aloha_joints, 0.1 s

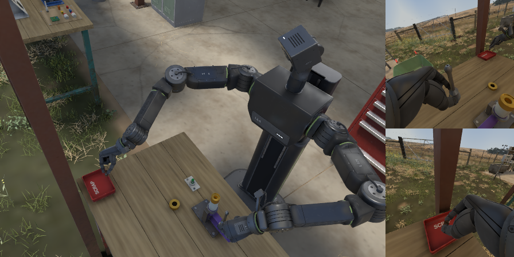R joints 92 41 -113 66 -128 44 -60, 732 -327 914, 46 30 -84, 54 -84 -1, 3, tips 12 26 104, 14 46 106, 6 37 55, -8 35 49, -18 34 44. L joints 108 53 -109 93 -66 41 -157, 584 165 1029, -15 -44 -88, -95 31 0, 7, tips 12 -26 104, 13 -53 105, 6 -38 53, -8 -36 47, -18 -35 43. Torso joints 687. Base. Camera 1005 346 1930, -51 -45 -73, -73 68 9
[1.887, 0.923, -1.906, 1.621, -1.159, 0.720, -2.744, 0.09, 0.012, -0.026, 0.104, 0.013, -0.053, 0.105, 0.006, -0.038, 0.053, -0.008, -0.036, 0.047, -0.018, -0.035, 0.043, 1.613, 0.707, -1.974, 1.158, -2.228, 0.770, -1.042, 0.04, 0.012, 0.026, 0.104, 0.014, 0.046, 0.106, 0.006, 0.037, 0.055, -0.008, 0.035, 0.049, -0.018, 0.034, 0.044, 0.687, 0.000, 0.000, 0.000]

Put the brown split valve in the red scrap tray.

[1.887, 0.923, -1.906, 1.621, -1.158, 0.721, -2.745, 0.00, 0.014, -0.038, 0.101, 0.015, -0.041, 0.102, 0.005, -0.037, 0.054, -0.009, -0.037, 0.047, -0.018, -0.034, 0.043, 1.518, 0.637, -1.969, 0.959, -2.219, 0.685, -1.046, 0.00, 0.013, 0.034, 0.102, 0.015, 0.037, 0.103, 0.006, 0.038, 0.055, -0.008, 0.034, 0.050, -0.018, 0.034, 0.044, 0.687, 0.000, 0.000, 0.000]
